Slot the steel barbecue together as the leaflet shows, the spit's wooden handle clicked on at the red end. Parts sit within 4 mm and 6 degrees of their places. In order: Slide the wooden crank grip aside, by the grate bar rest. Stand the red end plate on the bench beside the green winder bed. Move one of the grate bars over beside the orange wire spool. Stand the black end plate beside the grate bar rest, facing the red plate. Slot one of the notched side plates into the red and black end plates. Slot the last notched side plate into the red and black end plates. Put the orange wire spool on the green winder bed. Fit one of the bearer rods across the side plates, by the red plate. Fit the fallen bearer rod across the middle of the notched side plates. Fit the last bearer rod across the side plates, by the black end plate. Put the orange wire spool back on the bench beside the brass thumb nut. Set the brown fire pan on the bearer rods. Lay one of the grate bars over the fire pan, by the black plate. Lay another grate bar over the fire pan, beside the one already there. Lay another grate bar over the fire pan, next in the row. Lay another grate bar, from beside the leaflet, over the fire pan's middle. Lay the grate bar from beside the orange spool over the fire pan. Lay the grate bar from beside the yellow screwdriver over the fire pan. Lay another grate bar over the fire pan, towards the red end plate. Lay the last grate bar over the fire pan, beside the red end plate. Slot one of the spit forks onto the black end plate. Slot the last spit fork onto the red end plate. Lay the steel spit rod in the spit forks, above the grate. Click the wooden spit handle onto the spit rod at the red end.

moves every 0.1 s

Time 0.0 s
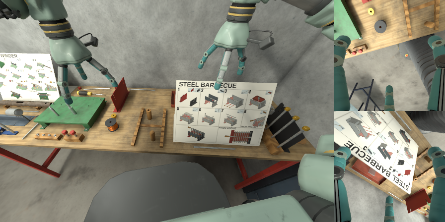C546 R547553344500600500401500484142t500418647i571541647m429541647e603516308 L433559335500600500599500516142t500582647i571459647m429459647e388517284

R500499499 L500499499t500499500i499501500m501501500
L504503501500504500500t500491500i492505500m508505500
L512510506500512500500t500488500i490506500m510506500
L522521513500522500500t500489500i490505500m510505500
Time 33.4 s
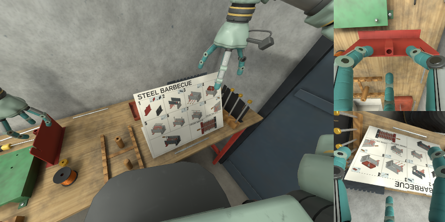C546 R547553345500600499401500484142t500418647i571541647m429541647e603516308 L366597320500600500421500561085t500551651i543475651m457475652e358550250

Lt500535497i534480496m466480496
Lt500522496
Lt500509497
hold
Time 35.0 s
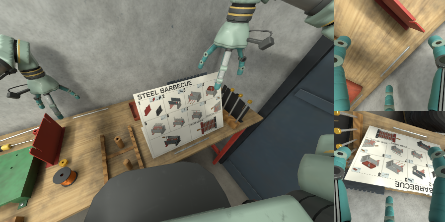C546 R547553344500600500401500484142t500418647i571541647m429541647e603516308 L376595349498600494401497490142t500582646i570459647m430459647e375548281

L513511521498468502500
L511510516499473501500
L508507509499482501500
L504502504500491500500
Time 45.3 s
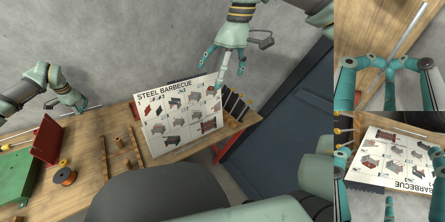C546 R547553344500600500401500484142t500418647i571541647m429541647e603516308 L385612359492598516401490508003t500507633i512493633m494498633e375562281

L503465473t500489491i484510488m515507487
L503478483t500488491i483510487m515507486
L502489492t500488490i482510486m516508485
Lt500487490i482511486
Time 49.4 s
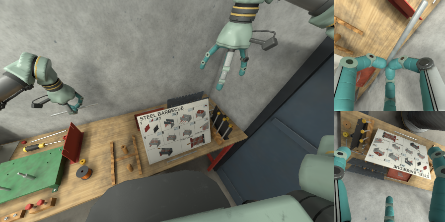C546 R549552344500600500401500484142t500418647i571541647m429541647e603516306 L387605352492598516401491508002t500506633i512492633m494499633e370558279

B469441543
B470442543
B472446541
B475453536
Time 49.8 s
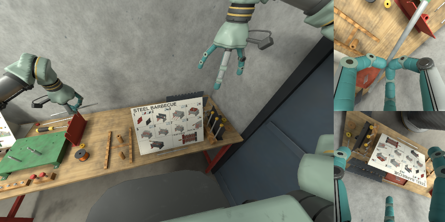C546 R547553345500600499401500484142t500418647i571541647m429541647e600516308 L385605354492598515401491508002t500506633i512492633m494499633e368558280

B479462528
B485473520
B492485511
hold
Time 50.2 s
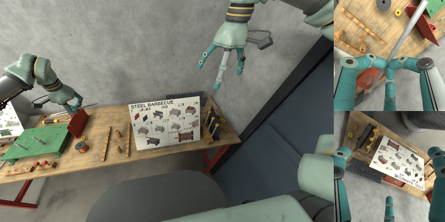C546 R546553345499600500401499484142t500418647i571541647m429541647e600516309 L384604354492598516401490508002t500506633i512492633m494499633e369558278

hold
hold
hold
hold
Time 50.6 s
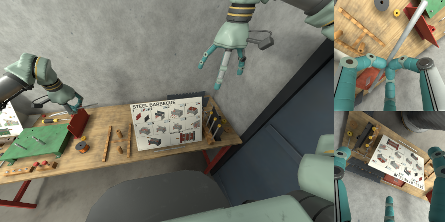C546 R547553344500600499401500484142t500418647i571541647m429541647e604516307 L386606353493599515401491508002t500506633i512492633m494499633e373558276

hold
hold
hold
hold
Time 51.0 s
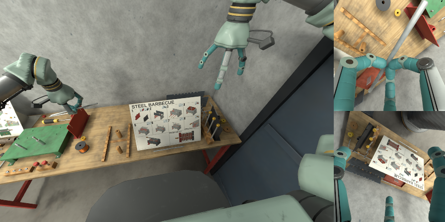C546 R547553344500600500401500484142t500418647i571541647m429541647e602516308 L385605353492598516401491508002t500506633i512492633m494499633e371558276

hold
hold
L501500498500499500500
L501508495500494499500
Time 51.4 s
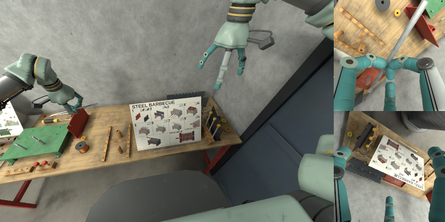C546 R547553344500600499401500484142t500418647i571541647m429541647e603516307 L385605353492599515401491508002t500506633i512492633m494499633e371558276

L502521492499487498500
L501537488499477497500
L501548486498471497500
L501555484498467496500
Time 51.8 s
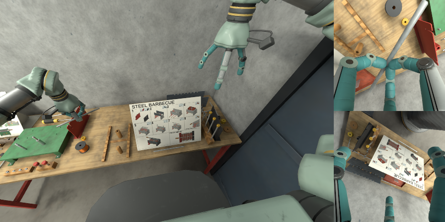C546 R547553344500600500401500484142t500418647i571541647m429541647e603516307 L385619349492599511402494480002t500506633i512492633m494499633e371565275

L501557483498466496500
L501557483498466496500
L501557482498466496500
L501557483498466495500
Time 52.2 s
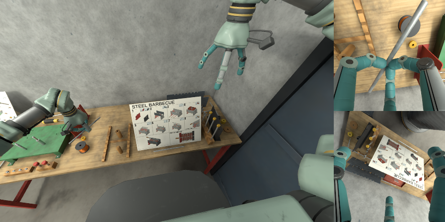C546 R547553344500600499401500484142t500418647i571541647m429541647e603516307 L386640343494600505418498443002t500506633i512492633m494499633e372578272

L501557482498466495500
L501556483498466495500
L501555483498466496500
L501548486498471497500
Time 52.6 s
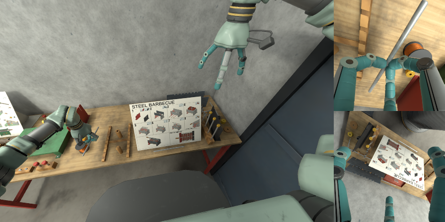C546 R547553344500600500401500484142t500418647i571541647m429541647e603516307 L386660338498600501448500414002t500506633i512492633m494499633e374590268

L501537488499477498500
L501521492499486499500
hold
hold
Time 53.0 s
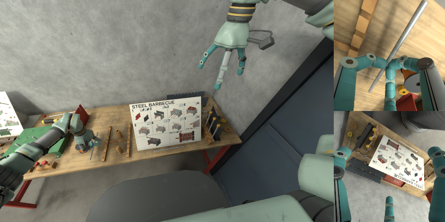C546 R547553344500600499401500484142t500418647i571541647m429541647e603516307 L386668335500600499463499407002t500506633i512492633m494499633e377597266

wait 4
L500497500
hold
hold
hold
L501503499501501500500
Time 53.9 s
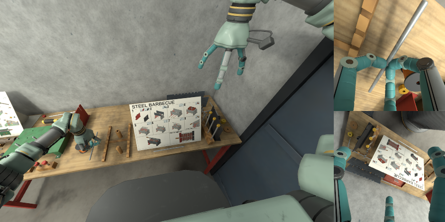C546 R547553344500600499401500484142t500418647i571541647m429541647e603516307 L386668336500600499463499407002t500506633i512492633m494499633e377597267

L501509499501502499500
L501516499501504499500
L501519499501504499500
L501516499501503500500
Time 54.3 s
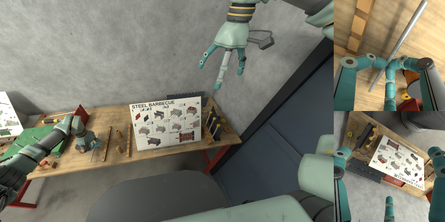C546 R547553344500600500401500484142t500418647i571541647m429541647e603516307 L386673336501600500460501408002t500506633i512492633m494499633e378599267

L501511499
L500506499
L500504499
hold
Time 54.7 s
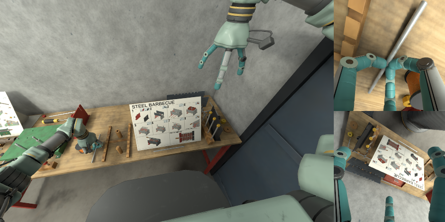C546 R547553344500600499401500484142t500418647i571541647m429541647e603516307 L386677336500600501459501409002t500506633i512492633m494499632e379601266

L501500499
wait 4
L501499498
hold
hold
L500499499499500500500
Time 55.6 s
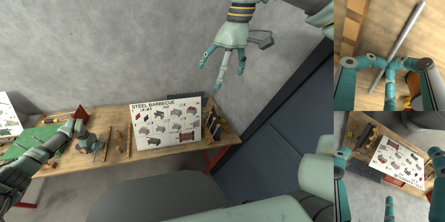C546 R547553344500600499401500484142t500418647i571541647m429541647e603516308 L386677336500600501459501409002t500506633i512492633m494499632e380601266

hold
hold
Rt500504500i497498500m503498500 Lm526513469
Rt500512500i490494500m510494500 Lt500486486i477514479m520510478
Ri490494500m510494500 Lt500499495i491507493m505501493
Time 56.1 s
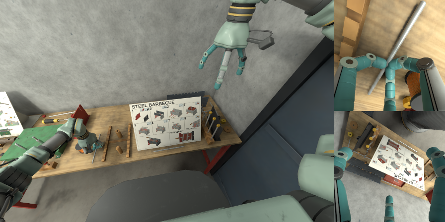C546 R547553344500600499401500484138t500423647i567538647m433538647e603516308 L386677336500600501459501409002t500506633i512492633m494499632e380601267

Rt500510499i491495499m509495499 Lt500509500i501500500m493494500
Rt500506500i491495500m509495500 Lt500509500i503499500m492493500
Rt500505500i490495500m510495500 Lt500508501i504498501m493492502
Rt500505500i490494500m510494500 Lm495495502
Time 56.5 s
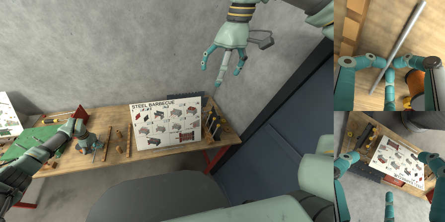C546 R547553344500600499401500484112t500434647i554531647m446531647e603516308 L386677336500600500459500409015t500516633i514492632m487493632e380601267

Rt500506500i490494500m510494500 Lt500501500
Rt500508500i490494500m510494500 Li499500500m499500500
Rt500508500i490494500m510494500 Li499500500
Rt500509500i490494500m510494500
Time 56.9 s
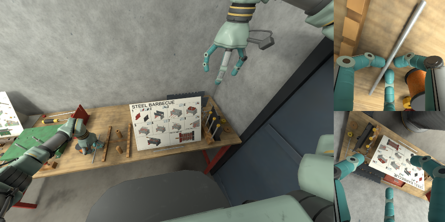C546 R547553344500600499401500484088t500443647i542525647m458524647e603516308 L386677336500600500459500409018t500517633i514491633m485492633e380601267

Rt500508500i490494500m510494500
Rt500509500i489494500m511494500
Rt500510500i489494500m511494500
Rt500512500i495497500m505497500
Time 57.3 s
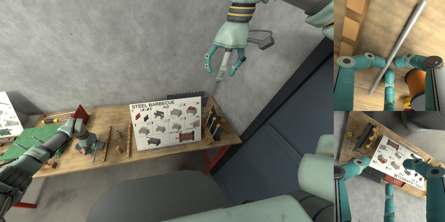C546 R547553344500600499401500484062t500454647i530518647m470518647e603516307 L386677336500600500459500409017t500517633i514491633m485492633e380601267

Rt500512500i495497500m505497500
Rt500512500
Rt500504499i493496498m507496498
Rt500514495i479488491m521488491
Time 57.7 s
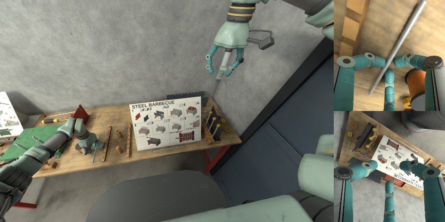C546 R547553344500600499401500484045t500467647i525515647m475515647e603516307 L386677336500600500459500409018t500517633i514491633m485492633e380601267

Rt500503499i497498499m503498499
Rt500512497i490494495m510494495
Rt500497502i511506504m489506504
Rt500497502
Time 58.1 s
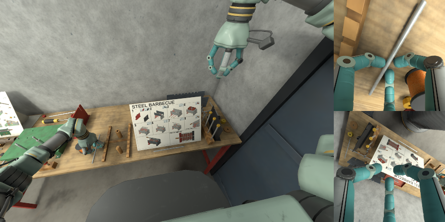C546 R547553344500600499401500484023t500477644i515509643m485509643e603516307 L386677336500600500459500409018t500517633i514491633m485492633e380601267

Ri510506504m490506504
hold
L501495498
L501491498
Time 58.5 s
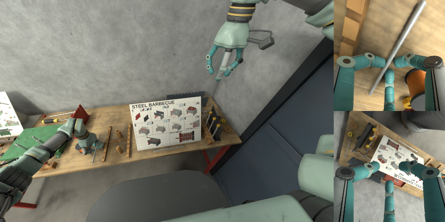C546 R547553344500600499401500484041t500471646i525514646m475514646e603516307 L386677336500600500459500409018t500517633i514491633m485492633e380601267

L500486499
L500484499
L500481499
L501480499
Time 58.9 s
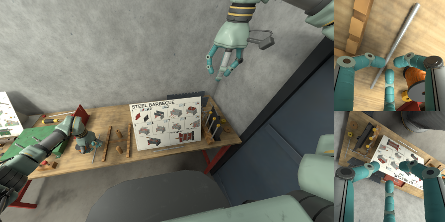C546 R547553344500600499401500484042t500471646i525514646m475514646e603516307 L386672336500600500459500409018t500517633i514491633m485492633e378599266

L501485499
hold
L500497499
L500498499
hold
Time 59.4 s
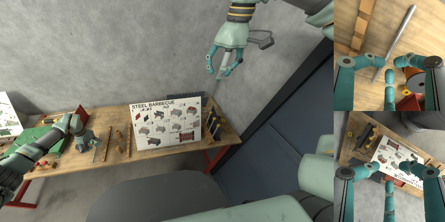C546 R547553344500600499401500484042t500471646i525514646m475514646e603516307 L386669336500600500459500409018t500517633i514491633m485492633e377597266

hold
hold
R501498498
R501498497
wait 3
R509507502500495500500
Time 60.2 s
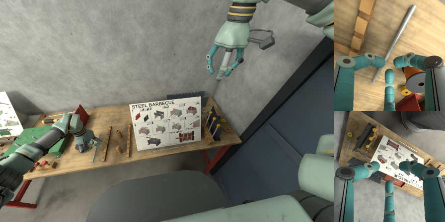C546 R547552344500600500401500484042t500471646i525514646m475514646e603516307 L386669336500600500459500409018t500517633i514491633m485492633e377597266

R518517507500490500500
R531530513500483500500
R538538516500478500500
R542544519500475500500
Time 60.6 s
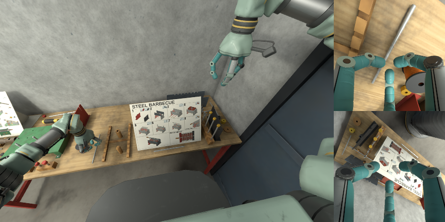C546 R556561348500600499405500467042t500471646i525514646m475514646e609521306 L386669336501600500459500409018t500517633i514491633m485492633e377597266

R541547519501475500500
R537549520501477500500
R533551519501480500500
R527553520500482500500
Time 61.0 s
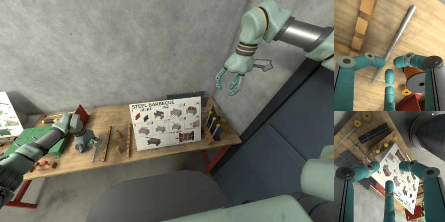C546 R569579355500600500419500442042t500471646i525514646m475514646e615531303 L386669336500600500459500409018t500517633i514491633m485492633e376597266

R523555520500484500500
R519557520501486500500
R517558520501488500500
R516559520501488500500
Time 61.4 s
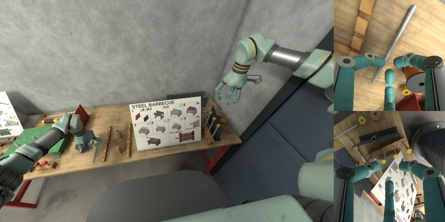C546 R576599363500600499431499428042t500471646i525514647m475514646e617541305 L386669336500600500459500409018t500517633i514491633m485492633e377597266

R515558520501488500500
R515559519501488500500
R514557519501489500500
R513549516501490499500
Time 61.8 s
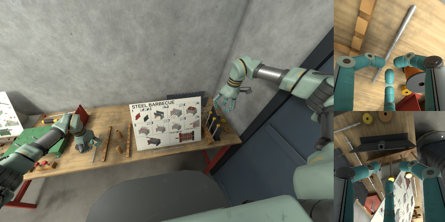C546 R582620370499600499442499419042t500471646i525514647m475514646e615551308 L386669336500600500459500409018t500517633i514491633m485492633e377597266

R510538513501492499500
R506522507
hold
hold
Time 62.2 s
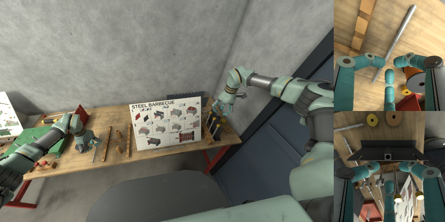C546 R585631374500600500448500415042t500471646i525514647m475514646e613557310 L386669336500600500459500409018t500517633i514491633m485492633e377597266

hold
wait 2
R499498499
hold
R499497499
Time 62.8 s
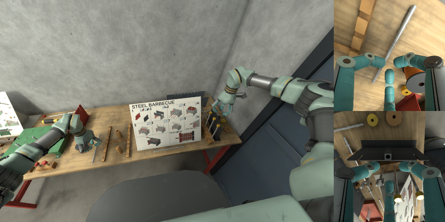C546 R585631374500600500448500415042t500471646i525514647m475514646e613557310 L386669336500600500459500409018t500517633i514491633m485492633e377597266

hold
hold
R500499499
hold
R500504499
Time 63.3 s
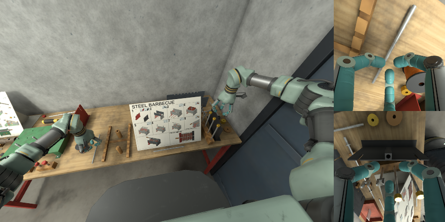C546 R585631374500600500448500415042t500471646i525514647m475514646e612556310 L386669336500600500459500409018t500517633i514491633m485492633e377597266

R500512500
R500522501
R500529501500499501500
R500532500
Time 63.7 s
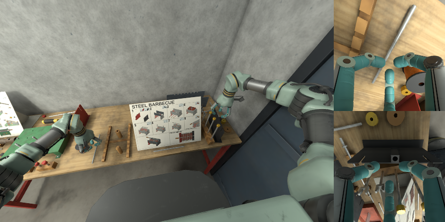C546 R585639375500600500448500414042t500471646i525514647m475514646e611560311 L386669336500600500459500409018t500517633i514491633m485492633e377597266

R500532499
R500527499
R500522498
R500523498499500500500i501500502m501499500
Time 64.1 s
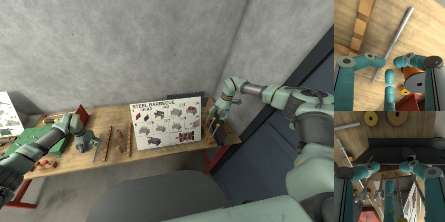C546 R585643377500600502448502415042t500471645i525515644m475514646e610564314 L386669337501600501459501409018t500517633i514491633m485492633e377597268

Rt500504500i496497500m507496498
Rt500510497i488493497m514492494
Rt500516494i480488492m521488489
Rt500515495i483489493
